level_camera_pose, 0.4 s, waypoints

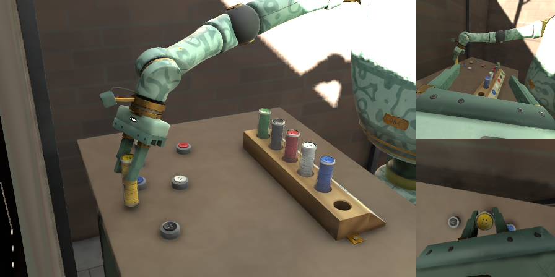R -154 470 749, -30 90 -31, -72 0 69, 31. L 382 293 604, -72 7 69, 69 10 72, 110. Base. Camera 562, 1 46 89, 100 -2 0
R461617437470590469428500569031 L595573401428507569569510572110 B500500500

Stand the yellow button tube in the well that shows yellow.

R475610436470590469428500569021 L596573401
